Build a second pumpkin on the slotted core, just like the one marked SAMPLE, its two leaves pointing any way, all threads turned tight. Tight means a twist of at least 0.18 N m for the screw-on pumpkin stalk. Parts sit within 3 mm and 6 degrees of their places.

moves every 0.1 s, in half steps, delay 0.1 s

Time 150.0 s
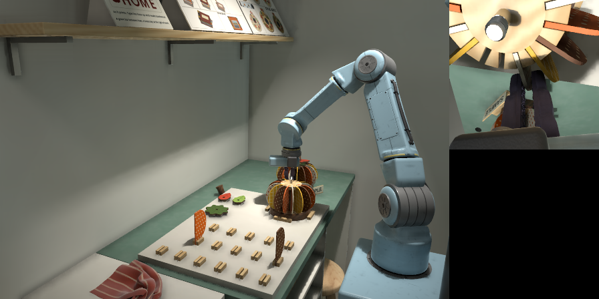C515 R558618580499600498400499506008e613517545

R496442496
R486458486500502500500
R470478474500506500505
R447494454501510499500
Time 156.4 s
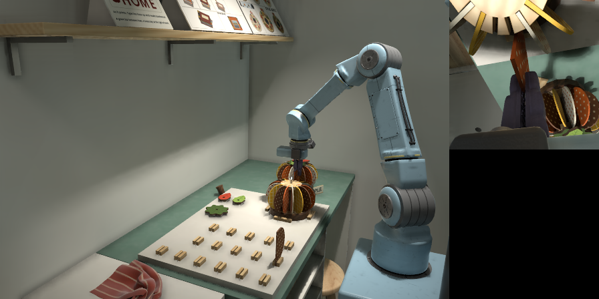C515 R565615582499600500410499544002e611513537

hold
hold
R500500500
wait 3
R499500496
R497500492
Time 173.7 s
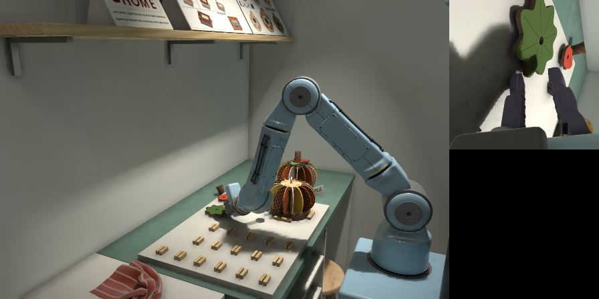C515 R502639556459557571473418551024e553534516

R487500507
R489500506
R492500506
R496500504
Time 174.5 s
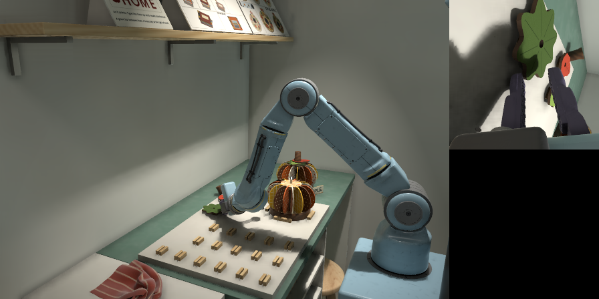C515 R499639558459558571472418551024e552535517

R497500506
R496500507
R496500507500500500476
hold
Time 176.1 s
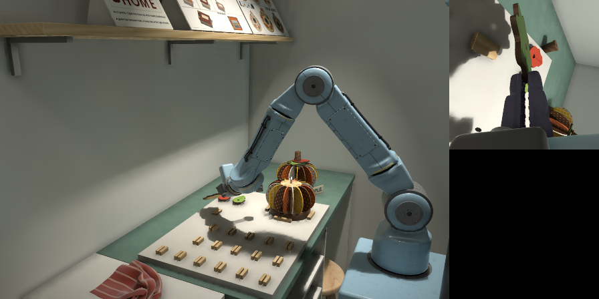C515 R499618561471556577476418551004e563524511

R541434501521564484500e479508461
R568452496528574483500e461522451
R599474490534580482500
R626488485539582485500
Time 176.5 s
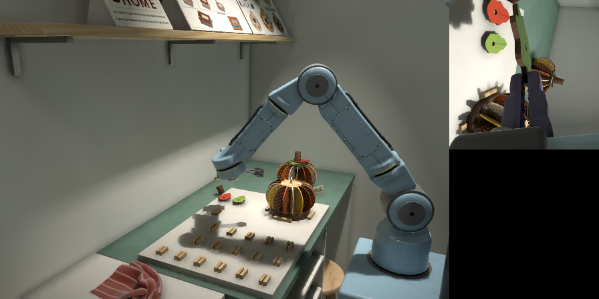C515 R510606560517544588490412546004e557527502

R643492485545580488500
R643492482546576489500
R626494482545566491500
R599500484539554494500
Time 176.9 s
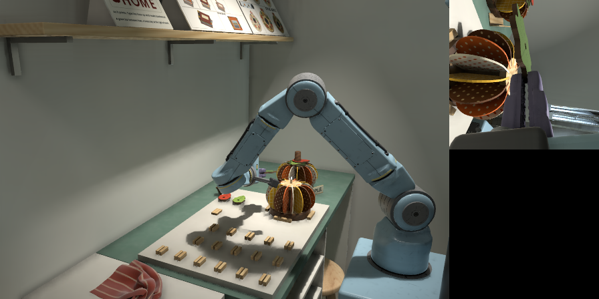C515 R540604557567515573501402519004e550534498

R566508489530536498500
R537512494517520500500
R516508498
R506504500
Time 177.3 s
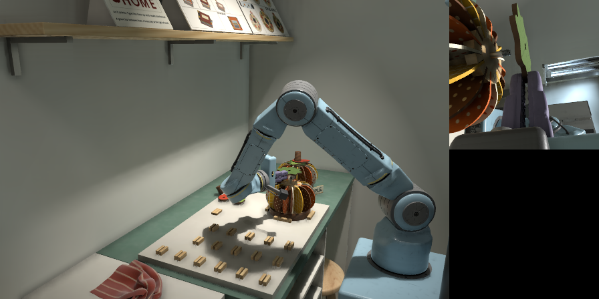C515 R552606555582502557502400500004e547537499

R501500501501500499500
R500500500
hold
R500502500
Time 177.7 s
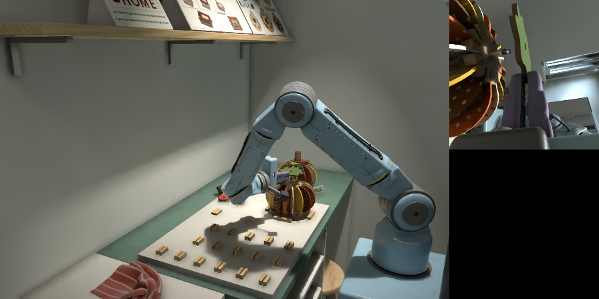C515 R552606555582501557502400500004e547538499

R500504500499502501500
R501506499496502501500
R503506500
R501508501497500500500
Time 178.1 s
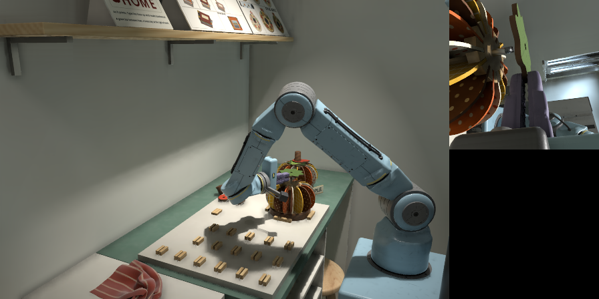C515 R553607555583503556502400501004e547538500

R500508500
R499508499
R499508499
R500510500
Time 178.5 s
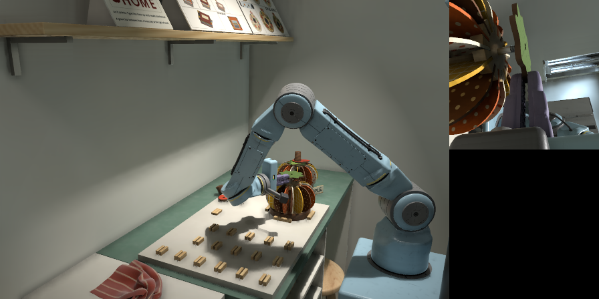C515 R552609555583503556502400502004e546539500

R500510500
R500510500
R500510500
R500508500500500500510
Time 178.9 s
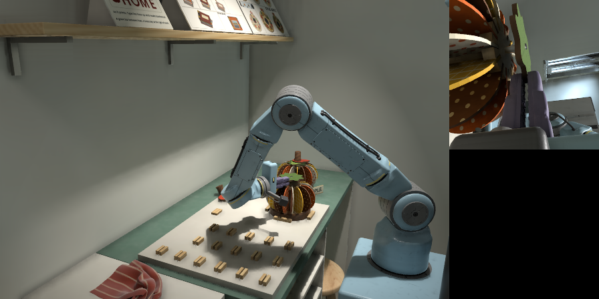C515 R553611555583503556502400502004e545540501

R500504500500500500507
hold
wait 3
R499500499
R496500496
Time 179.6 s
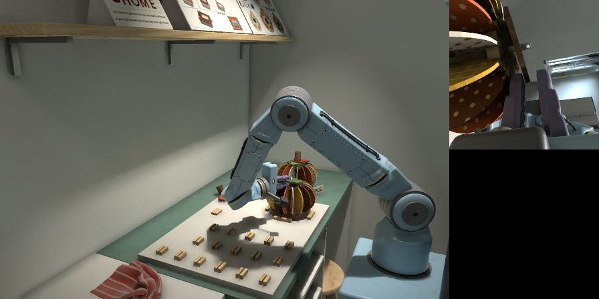C515 R552612555583503556502400502013e544541501

R494500492
R491500489
R488498486
R488496486
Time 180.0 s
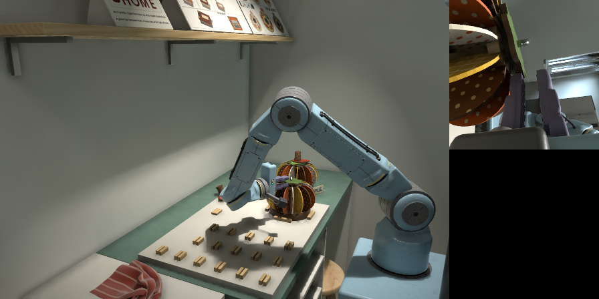C515 R551612553583503556502400502013e544541499

R494484492500498500500
R499472499497494497500
R499472501491482489500e518478490
R496478504487468479500e520478485
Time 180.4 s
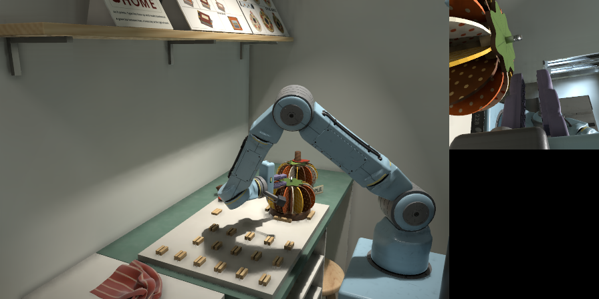C515 R550607552581503559500400504013e547537497

R493488507478452471500
R492496509467440465500
R490504507458434465500
R487506507451434467500
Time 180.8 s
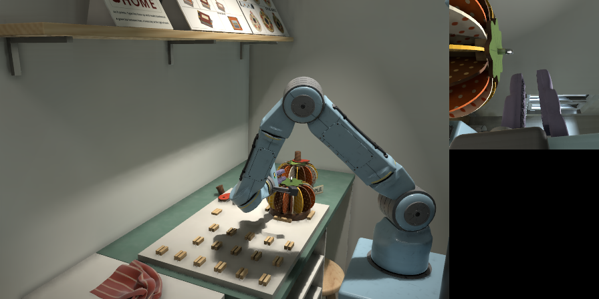C515 R548606554553502585473405518013e554530493

R482508510444436468500
R476512516439440471500
R469512526439448477500
R461512535437454481500
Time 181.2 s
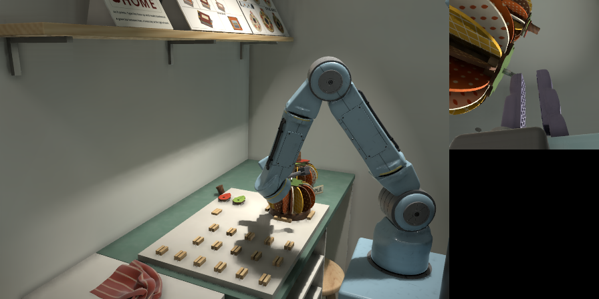C515 R543608556513533594441427534013e573516499

R458514538442464486500
R460516539447472488500
R460518539453478491500
R461520537455480492533
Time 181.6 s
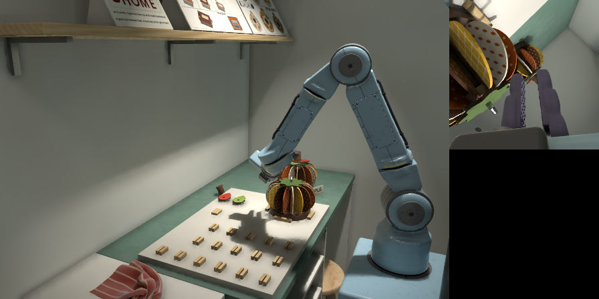C515 R535611564497567574423451542013e583512508

R462530536455484492500
R462538536456488494500
R464544535456488494500
R467546535455488492500
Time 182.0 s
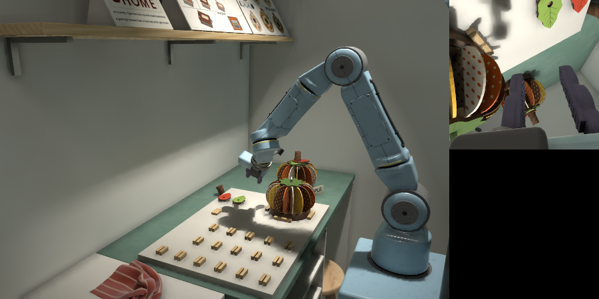C515 R526618571495587548416470545046e580517522

R465560536449492492500
R461574535442494491500
R467564529448496494500
R479542519465498496500
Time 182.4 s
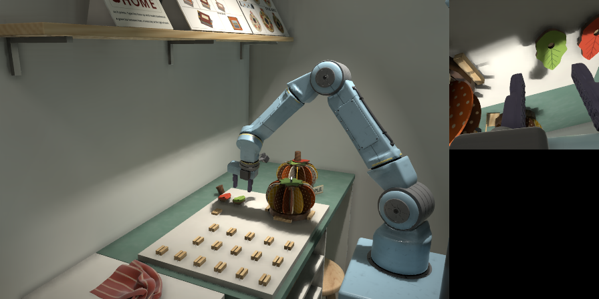C515 R518631579499599512411494545046e577531547

R490520507482500499500
hold
hold
R500500500
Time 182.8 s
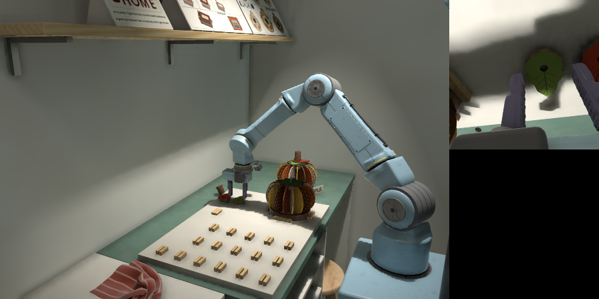C515 R516634580500600500411500545046e576535552

hold
hold
R500504497
R499510496
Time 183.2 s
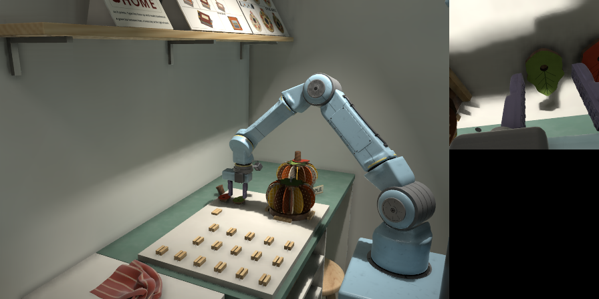C515 R516635580500600500411500545046e576535552

R499518496
R499522499500502500500
R497518500
R496510501500500500484
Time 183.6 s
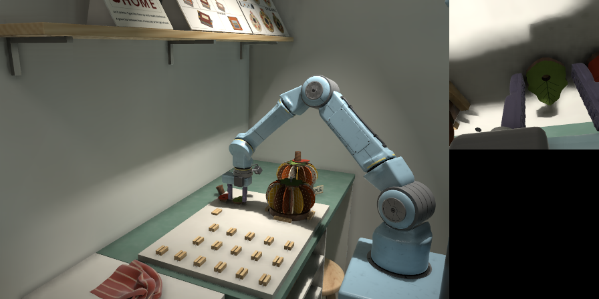C515 R516639580500600500411500546046e574537553

hold
hold
hold
hold
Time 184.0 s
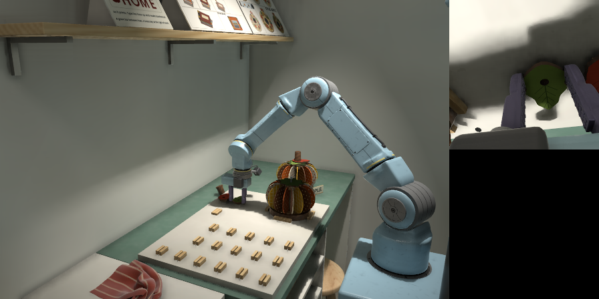C515 R515639580500600500411500546039e574537553

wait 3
R500498500
R500484500
R504466499
R517436491
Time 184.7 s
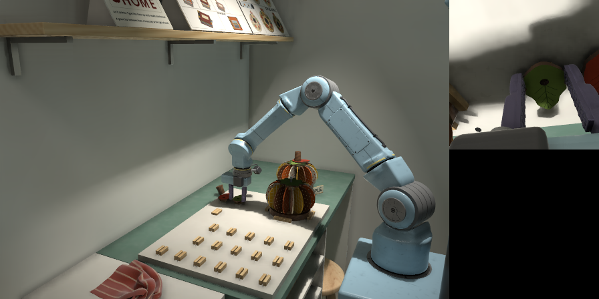C515 R516635580500600500411500546039e575536552

R532408484
R560390472
R581390462
R602406451
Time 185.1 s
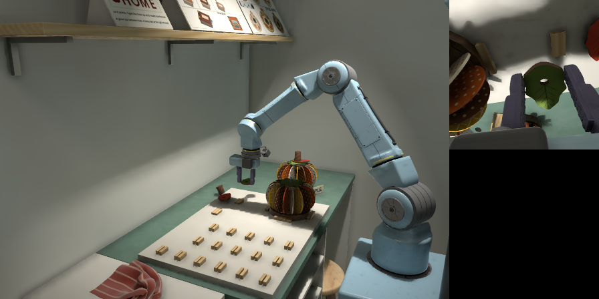C515 R528613574499600501411499546039e590520541

R609436447
R601466453
R586488460
R557506472
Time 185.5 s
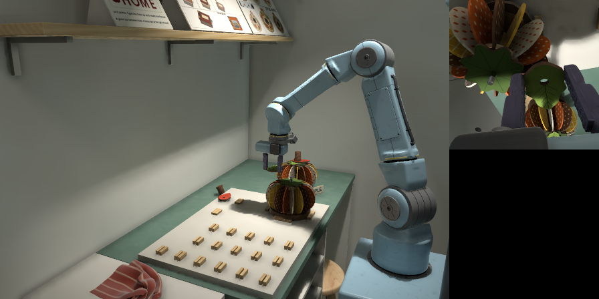C515 R549605564500600501411499546039e606509525

R534514482
R515512493
R507504498
hold
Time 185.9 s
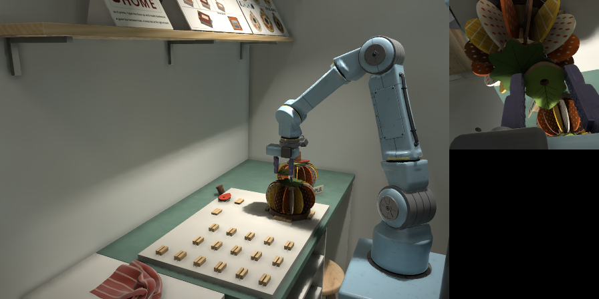C515 R554606562500600500411500546039e607508522

hold
hold
R504500499500500503500
R508502497
R510500496501500501500
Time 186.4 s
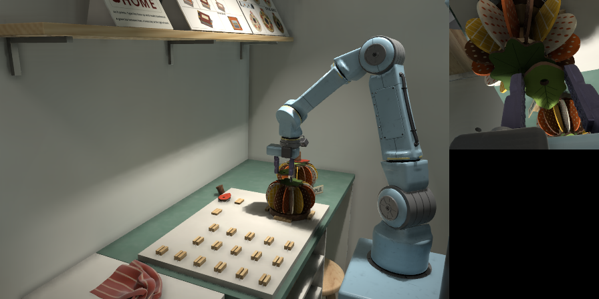C515 R555607562499600500411499546039e608508521

R508500497
R508502497
R508502497
R508502497
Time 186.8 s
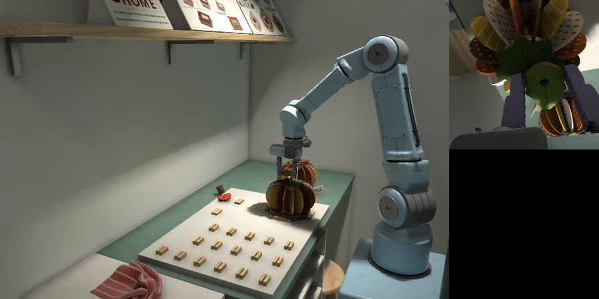C515 R557607561499600501411498546039e609507520

R508500497
R508502497
R510502496
R511500497
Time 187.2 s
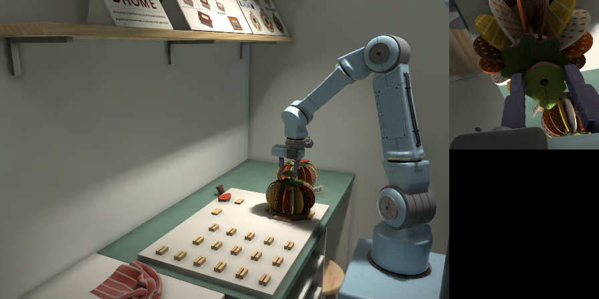C515 R559607560499600501411498546039e610507519

R508500497
R504502499
R500506500
R500508500
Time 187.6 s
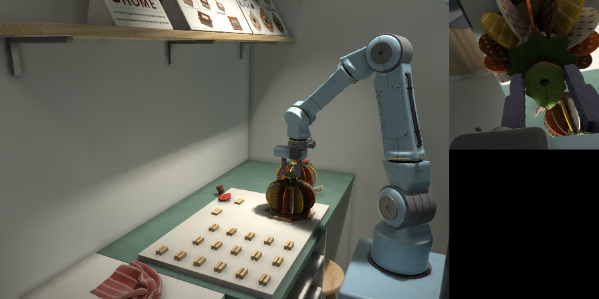C515 R560607560499600501411498546039e610507518

R500508500
R500508500
R500510500
R500510500
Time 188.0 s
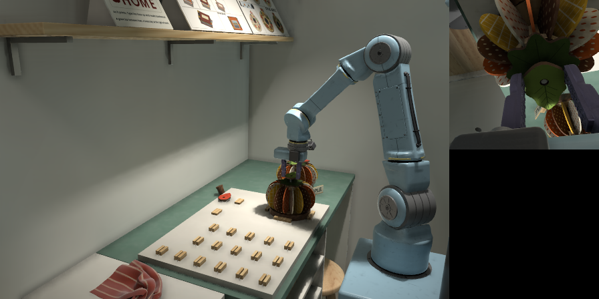C515 R560609560499600501411498546039e610507520

R500508500
R500508500
R500500500
hold
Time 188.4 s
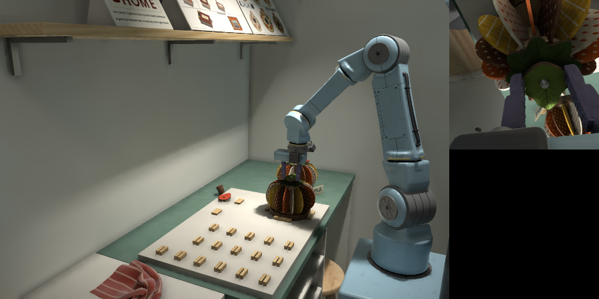C515 R560611560498600501411498546039e609507520

hold
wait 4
R501500501
R501500501499500501500
hold
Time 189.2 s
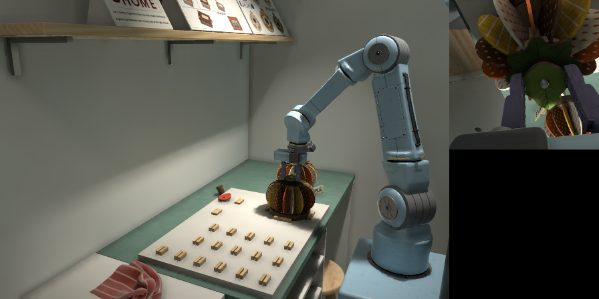C515 R560611560499600501411498546039e610507520

R500502500
R500506500
R500508500
R500510500
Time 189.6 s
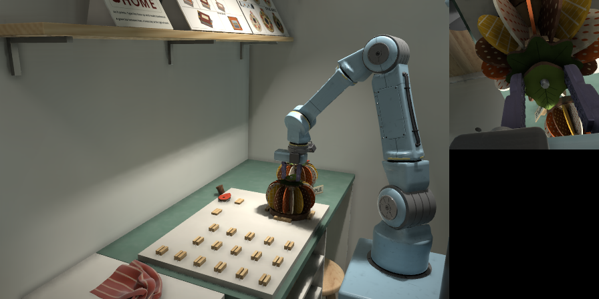C515 R560611560498600500411498546039e609507521

R500510500500500500510
R500506500500500500507
hold
hold
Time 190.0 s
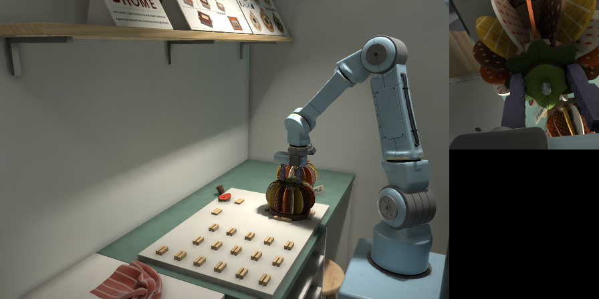C515 R560613560498600500411498546046e609508522

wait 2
R501498499
R501496499
R501484499
R500470500
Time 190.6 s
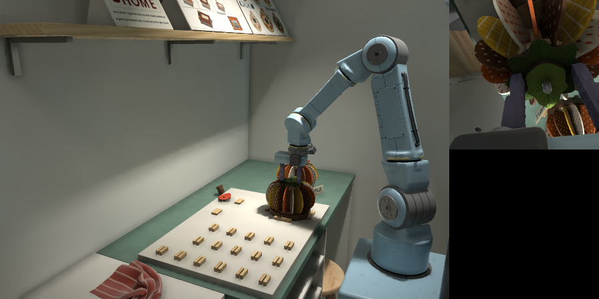C515 R560611560498600500411498546046e610507520

R496460501
R487460507
R466474518
R443492528499500499500
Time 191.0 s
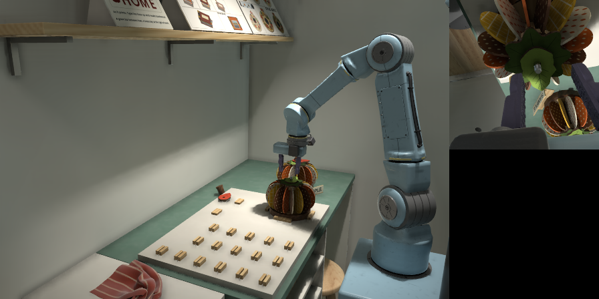C515 R557604562498600501411498546046e610507519

R417504540
R399512550501500499500
R388530556501500499500
R381554557
